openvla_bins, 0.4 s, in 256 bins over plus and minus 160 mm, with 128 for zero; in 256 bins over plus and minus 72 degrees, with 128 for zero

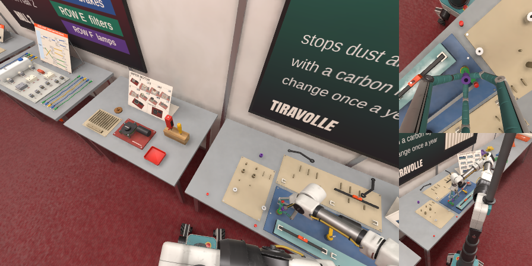R 480 430 1012, -4 56 83, 15 -82 56, 18, tips 0 -14 199, 13 8 199, -13 8 199. Base. Camera 1179, -1 -55 -83

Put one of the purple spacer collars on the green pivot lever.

128 132 134 128 128 128 4 128 128 128 128 128 128 128 128 128 128 128 128
